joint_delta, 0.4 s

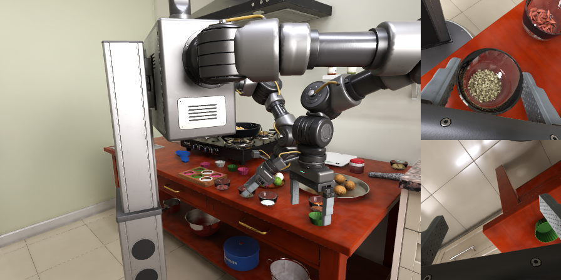R joints 91 33 -126 143 -66 -27 -165, 301 -250 116, 0 0 -100, 0 100 0, 110. L joints 79 -10 -135 82 -69 35 147, 302 111 32, -61 36 -71, 51 86 0, 70. Torso joints 797. Base. Camera -141 -766 451, 32 92 -21, 94 -33 -4

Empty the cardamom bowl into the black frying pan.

L506503506509497500504492 B500500500
